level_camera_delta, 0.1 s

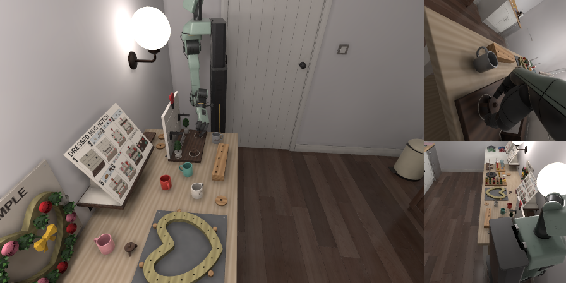R -94 849 1303, -38 91 -16, 39 0 -92, 29, tips 20 22 149, 20 87 150, 8 54 78, -14 51 69. Base. Camera 896, 0 58 81, 100 1 0

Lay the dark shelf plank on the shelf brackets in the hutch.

R500500500500500500501t500501500i500502500m500498509r501499506 B500500500
